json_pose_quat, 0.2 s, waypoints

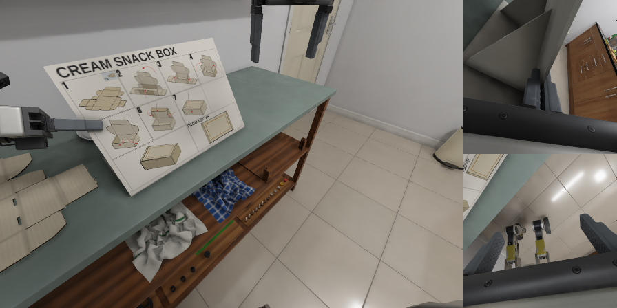R 483 -213 279, 0 0 -100, 0 -100 0, 110. L 504 188 155, 33 -88 -35, -72 -47 50, 3. Base. Camera 121 -19 364, 72 -17 -67, -23 -97 0
{"right": {"position": [0.483, -0.213, 0.279], "rotation": [0.000, -1.000, 0.000, -0.001], "gripper": 0.110}, "left": {"position": [0.504, 0.188, 0.155], "rotation": [0.442, 0.780, -0.261, 0.358], "gripper": 0.003}, "base": [0.000, 0.000, 0.000]}

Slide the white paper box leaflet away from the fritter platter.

{"right": {"position": [0.483, -0.213, 0.278]}, "left": {"position": [0.509, 0.179, 0.154], "rotation": [0.442, 0.781, -0.259, 0.357], "gripper": 0.000}}
